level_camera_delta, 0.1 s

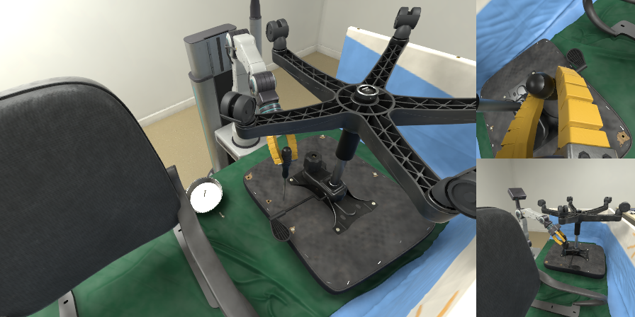R 92 531 462, 20 64 -74, -98 15 -14, 36. Camera 1549, -6 74 67, 100 9 0

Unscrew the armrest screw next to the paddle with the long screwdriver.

R499509500515500504492
